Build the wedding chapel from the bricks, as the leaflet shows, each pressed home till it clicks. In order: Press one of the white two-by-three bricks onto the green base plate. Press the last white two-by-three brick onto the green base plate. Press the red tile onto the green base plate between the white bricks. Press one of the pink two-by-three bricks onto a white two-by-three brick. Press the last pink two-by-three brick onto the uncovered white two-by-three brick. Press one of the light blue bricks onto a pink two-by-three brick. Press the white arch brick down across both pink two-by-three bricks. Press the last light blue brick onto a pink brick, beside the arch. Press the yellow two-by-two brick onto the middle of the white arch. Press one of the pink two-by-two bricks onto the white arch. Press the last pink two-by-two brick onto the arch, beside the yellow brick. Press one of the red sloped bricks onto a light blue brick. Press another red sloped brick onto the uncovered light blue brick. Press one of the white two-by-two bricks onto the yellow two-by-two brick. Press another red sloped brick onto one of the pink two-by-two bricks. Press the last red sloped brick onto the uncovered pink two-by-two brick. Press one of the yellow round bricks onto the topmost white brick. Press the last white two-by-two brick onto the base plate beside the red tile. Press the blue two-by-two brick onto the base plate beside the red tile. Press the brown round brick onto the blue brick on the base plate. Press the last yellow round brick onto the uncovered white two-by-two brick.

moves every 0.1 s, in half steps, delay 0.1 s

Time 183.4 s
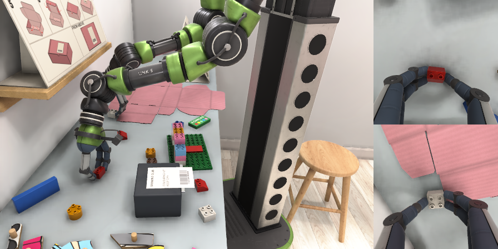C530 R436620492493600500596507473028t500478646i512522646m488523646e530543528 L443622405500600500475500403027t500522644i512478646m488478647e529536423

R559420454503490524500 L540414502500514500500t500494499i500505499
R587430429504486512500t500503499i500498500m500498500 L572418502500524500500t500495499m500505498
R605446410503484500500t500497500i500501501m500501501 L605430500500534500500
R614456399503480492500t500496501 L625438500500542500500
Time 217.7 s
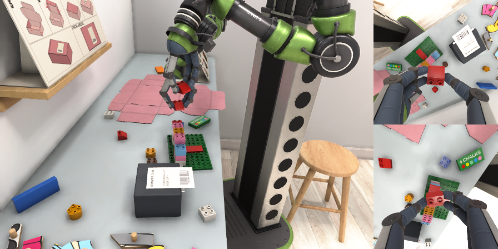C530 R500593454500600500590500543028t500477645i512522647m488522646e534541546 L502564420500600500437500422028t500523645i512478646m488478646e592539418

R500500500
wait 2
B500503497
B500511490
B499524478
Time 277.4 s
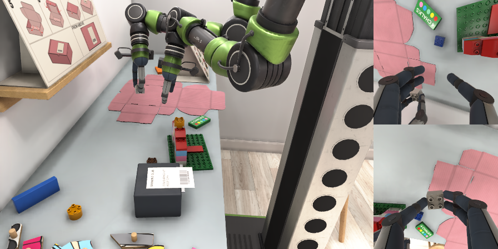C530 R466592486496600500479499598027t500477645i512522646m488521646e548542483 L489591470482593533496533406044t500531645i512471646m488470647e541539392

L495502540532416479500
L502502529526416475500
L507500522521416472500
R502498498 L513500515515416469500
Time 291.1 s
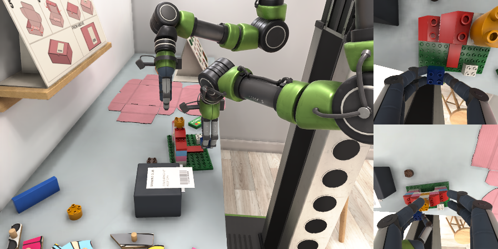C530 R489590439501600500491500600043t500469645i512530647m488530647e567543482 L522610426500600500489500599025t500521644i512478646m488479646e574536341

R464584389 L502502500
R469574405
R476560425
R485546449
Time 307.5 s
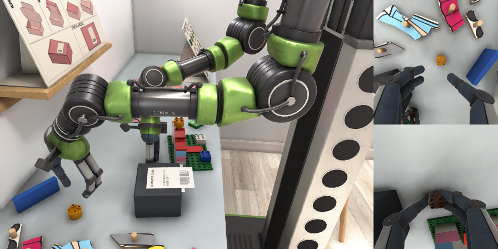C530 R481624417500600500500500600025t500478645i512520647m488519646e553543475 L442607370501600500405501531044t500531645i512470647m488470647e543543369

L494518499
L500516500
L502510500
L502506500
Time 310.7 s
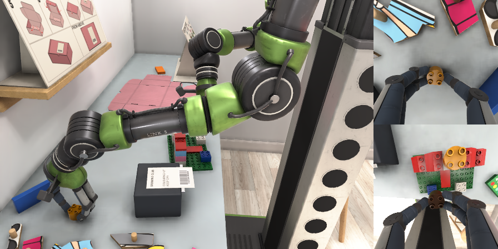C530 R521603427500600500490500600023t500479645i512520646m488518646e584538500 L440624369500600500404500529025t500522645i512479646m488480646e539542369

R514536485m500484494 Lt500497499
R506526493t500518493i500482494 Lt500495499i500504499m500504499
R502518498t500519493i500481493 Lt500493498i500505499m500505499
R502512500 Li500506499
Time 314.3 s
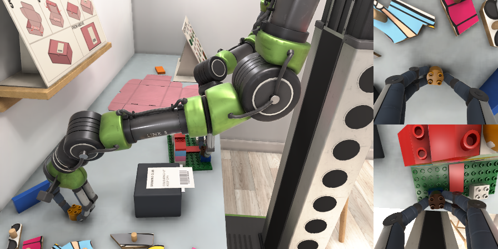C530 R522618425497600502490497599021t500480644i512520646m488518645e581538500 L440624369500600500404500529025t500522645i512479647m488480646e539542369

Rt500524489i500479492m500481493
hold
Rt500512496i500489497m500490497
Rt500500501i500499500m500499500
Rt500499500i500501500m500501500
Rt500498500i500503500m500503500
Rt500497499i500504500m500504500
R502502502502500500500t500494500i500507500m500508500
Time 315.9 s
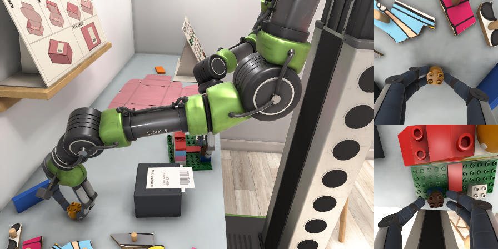C530 R522615426498600502490498599041t500470645i512528646m488528647e582538501 L440620369500600500404500529025t500522645i512479647m488480646e541542369

R566436509495482495500 L550406542500516500500
R603456515497474497500 L579414567500526500500
R629476517498466498500 L603428587500534500500
R639490520500464500500 L617438599500538500500
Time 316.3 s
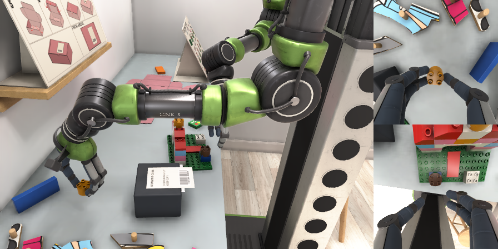C530 R536607427499600500478500598042t500470645i512528646m488528647e585534511 L451607378500600500408500540025t500522645i512479647m488480646e553543369

R631496518500464498500 L620440603500540500500
R617498517500468498500 L620442603500542498500
R593498513500474498500 L620444603500542498500
R572498508498480500500 L620444603500542498500
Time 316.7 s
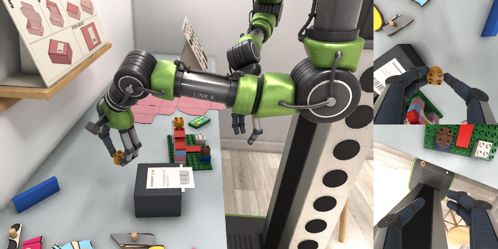C530 R555606430500600500460500592042t500470645i512528646m488528647e576530525 L469597395499600499420500560025t500522645i512479647m488480646e568542366

R546498504 L622444604502540498500
R526500502 L621444606502540498500
L624444604502540498500
L622444604502542498500
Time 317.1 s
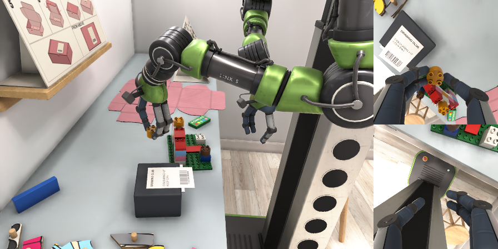C530 R561606431499600499456500590042t500470645i512528646m488528647e570529529 L489588412499600499435500576025t500522645i512479647m488480646e576539357

L619456607502544498500
L616474613500546498500
L605512614500548498500
L587556612500550498500
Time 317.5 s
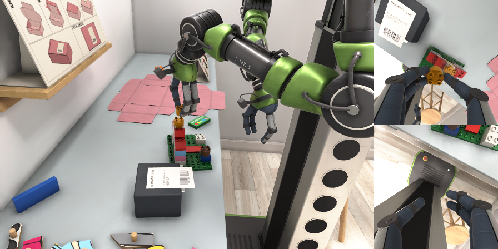C530 R561606431500600499456500590042t500470645i512528646m488528647e570529529 L507583429499600499455500590025t500522645i512479647m488480646e571539349

L568592606502548498500
L553610598502546498500
L544604586502540498500t500490497i500509497m500507499
L534586567502532498500t500482493i500515495m500512496
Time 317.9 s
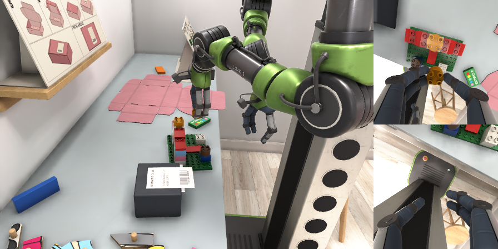C530 R561606431500600499456500590042t500470645i512528646m488528647e570529529 L517598445499600499480501598024t500521645i512480646m488481646e562541353

L522564546502522498500t500478490i500518493m500516494
L513546525t500480491
L506534512500506498500t500481492
L502522502
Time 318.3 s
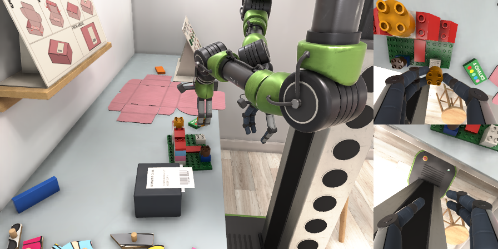C530 R561606431500600499456500590042t500470645i512528646m488528647e570529529 L519607451500600500489500599022t500519644i512480646m488481646e559542357

L500516500
L500510498
hold
hold
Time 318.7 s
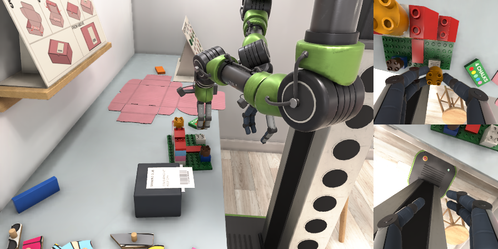C530 R561606431500600499456500590042t500470645i512528646m488528647e570529529 L519609451500600499490501599022t500519644i512480646m488481646e559542357

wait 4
R501500496 L500500498
hold
hold
hold
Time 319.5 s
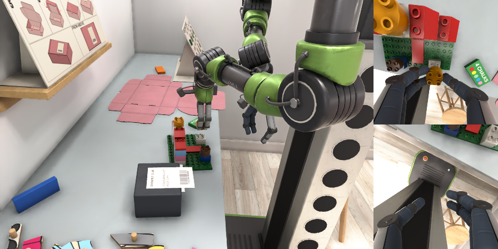C530 R561606431500600499456500590042t500470645i512528646m488528647e570529528 L519609451500600500490500599022t500519644i512480646m488481646e559542357

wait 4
L500512498496500501500
L501524496491500502500
L500532498
L500534498
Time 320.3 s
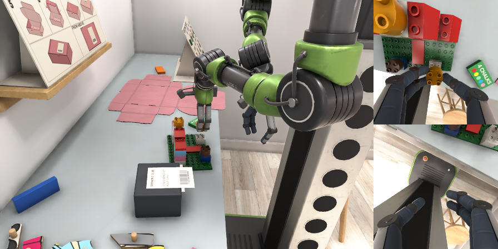C530 R561606431500600499456500590042t500470645i512528646m488528647e570529528 L519611450500600497490503599022t500519644i512480646m488481646e559542358

L502528500
L502524498
L502522498
L500522498
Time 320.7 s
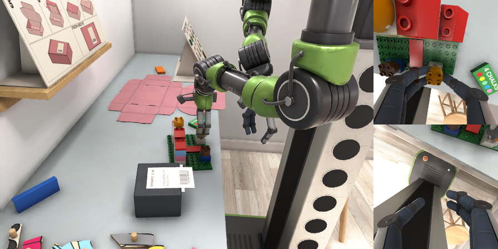C530 R561606431500600499456500590042t500470645i512528646m488528647e570529528 L519616450499600496490504599022t500519644i512480646m488481646e558542359

L500522498
L500524498
L500528498t500482493i500519492m500517494
L500530498
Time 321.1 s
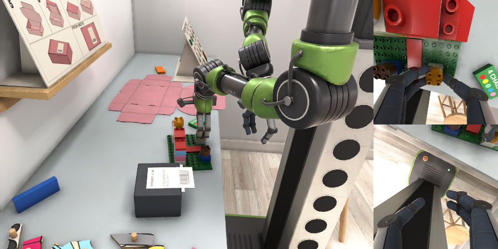C530 R561606431500600499456500590042t500470645i512528646m488528647e570529528 L519619451499600496490504599022t500519643i512479646m488481646e558542360

L500522498t500480492i500519494m500519494
L501514496t500478491i500521494m500521493
L501506496t500476489i500523492m500522492
L501500496m500523492
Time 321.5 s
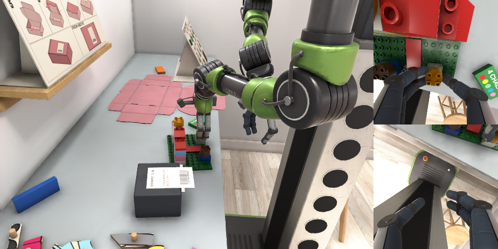C530 R561607430500600499456500590042t500470645i512528646m488528647e570529528 L519619451499600496490504599021t500518643i512479646m488480646e558542360

L501500496
Li500523492m500522492
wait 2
Lt500488496i500512497m500511497
Lt500499500i500500499m500500501
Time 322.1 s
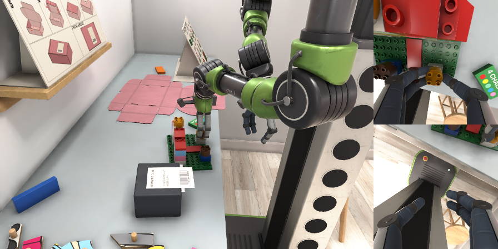C530 R561606431500600499456500590042t500470645i512528646m488528647e570529528 L519618451499600496490504599024t500520644i512478646m488480647e558542360

Lt500501500i500499500m500499500
L500502498t500502500i500497500m500497500
Lt500503500i500497500m500497500
Lt500506500i500494500m500493500
Lt500508501m500493500
hold
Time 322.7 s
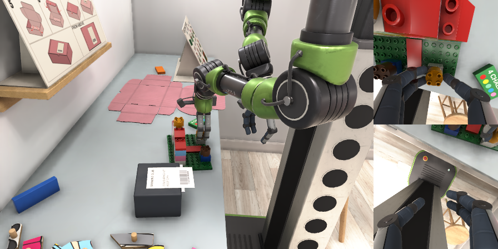C530 R561606431500600499456500590042t500470645i512528646m488528647e570529528 L519619450499600496490504599033t500524644i512474646m488475647e558542360

Lt500504501
Li500500501m500499500
L500490498
L500474498502500498500
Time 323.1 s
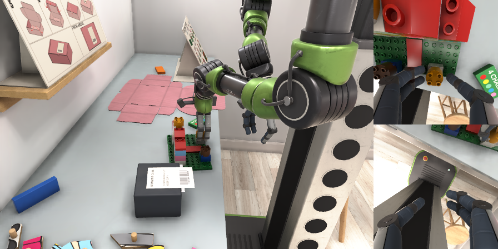C530 R561606431500600499456500590042t500470645i512528646m488528647e570529528 L519619450499600496490504599041t500530645i512471647m488471647e558542359

L499448494504500499500
L495422485506500499500
L489406469506500499500
L481402448
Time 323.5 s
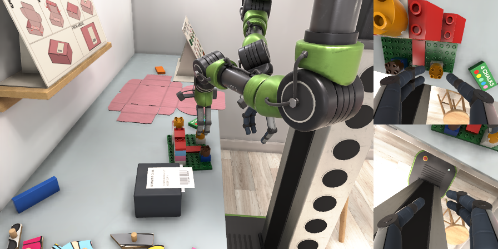C530 R561606431500600499456500590042t500470645i512528646m488528647e570529528 L519608449500600499490501599041t500530645i512471647m488471647e560542356

L479414440
L480432444
L485454460500500500500
hold
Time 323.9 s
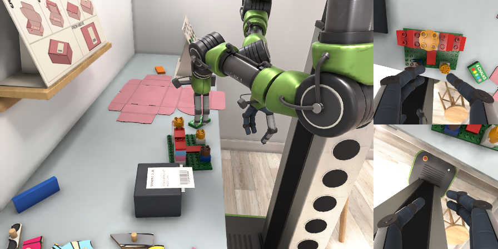C530 R561606431500600499456500590042t500470645i512528646m488528647e570529528 L515596440500600500490500599041t500530645i512471647m488471647e565540351

hold
hold
L500498498
hold
L501498496
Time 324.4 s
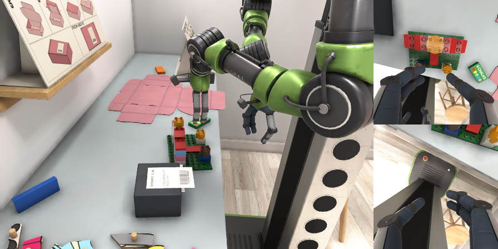C530 R561606431500600499456500590042t500470645i512528646m488528647e570529528 L515595439500600500490500599041t500530645i512471647m488471647e566540351

L501490486
L502480472
L505464452
L507450434
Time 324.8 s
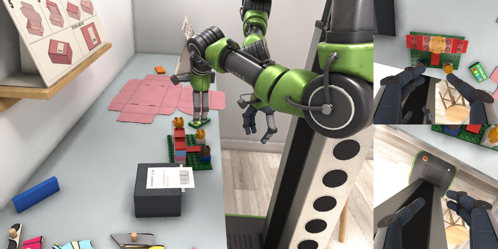C530 R561606431500600499456500590042t500470645i512528646m488528647e570529528 L515593436500600500490500599041t500530645i512471647m488471647e568539349

L510442422
L509440418
L508448428
L507458444
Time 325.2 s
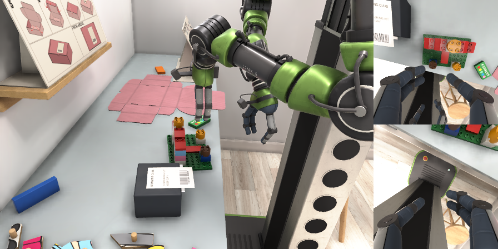C530 R561606431500600499456500590042t500470645i512528646m488528647e570529528 L516584424500600500490500599041t500530645i512471647m488471647e578536344

L504474466
hold
hold
hold
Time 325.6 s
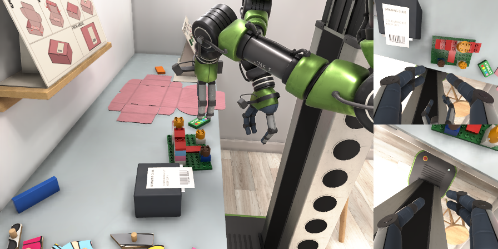C530 R561606431500600499456500590042t500470645i512528646m488528647e570529528 L517580419500600500490500599041t500530645i512471647m488471647e581535343

hold
hold
hold
hold
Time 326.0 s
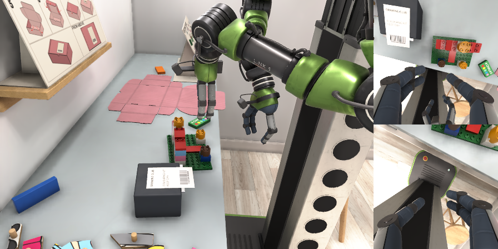C530 R561606431500600499456500590042t500470645i512528646m488528647e570529528 L517580419500600500490500599041t500530645i512471647m488471647e581535343

hold
hold
hold
hold
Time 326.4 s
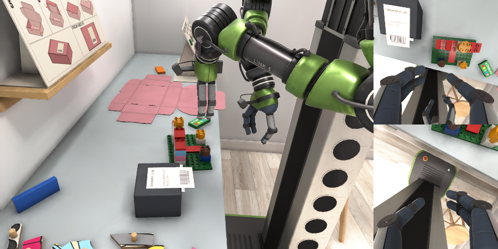C530 R561606431500600499456500590042t500470645i512528646m488528647e570529528 L517580419500600500490500599041t500530645i512471647m488471647e581535343

done
